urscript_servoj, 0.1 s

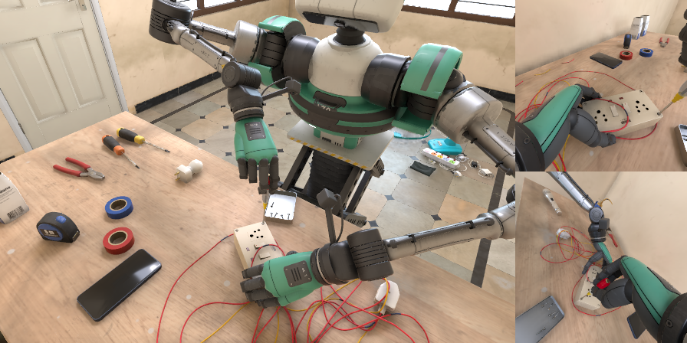R joints 123 42 -106 125 80 -43 41, 419 28 148, 5 12 -99, 63 77 12, 0, tips 23 40 123, 25 57 126, 4 50 122, -10 41 57, -19 34 62. L joints 81 59 -85 101 109 -39 8, 508 103 28, -27 -50 -83, -87 49 -1, 70, tips 15 -4 125, 22 -88 126, 4 -89 125, -12 -90 121, -28 -85 109. Torso joints 237. Camera 804 295 562, -62 -47 -63, -61 79 1
servoj([2.1498, 0.7405, -1.8416, 2.1800, 1.4047, -0.7556, 0.7214]) # right
rq_move(255) # right
set_thumb([0.023, 0.040, 0.123]) # right
set_index([0.025, 0.057, 0.126]) # right
set_middle([0.004, 0.050, 0.122]) # right
set_ring([-0.010, 0.041, 0.057]) # right
set_little([-0.019, 0.034, 0.062]) # right
servoj([1.4115, 1.0356, -1.4820, 1.7623, 1.9032, -0.6890, 0.1483]) # left
rq_move(69) # left
set_thumb([0.015, -0.004, 0.125]) # left
set_index([0.022, -0.088, 0.126]) # left
set_middle([0.004, -0.089, 0.125]) # left
set_ring([-0.012, -0.090, 0.121]) # left
set_little([-0.028, -0.085, 0.109]) # left
set_torso([0.237])

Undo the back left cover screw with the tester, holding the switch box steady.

servoj([2.0038, 0.7677, -1.7335, 2.0464, 1.7906, -0.7397, 0.0445]) # right
set_thumb([0.018, 0.062, 0.112]) # right
set_index([0.021, 0.040, 0.119]) # right
set_middle([0.006, 0.043, 0.118]) # right
set_little([-0.018, 0.034, 0.062]) # right
servoj([1.4164, 1.0295, -1.4839, 1.7560, 1.9033, -0.7009, 0.1550]) # left
rq_move(109) # left
set_thumb([0.017, -0.040, 0.120]) # left
set_index([0.021, -0.069, 0.125]) # left
set_middle([0.004, -0.077, 0.124]) # left
set_ring([-0.012, -0.086, 0.122]) # left
set_little([-0.027, -0.085, 0.109]) # left
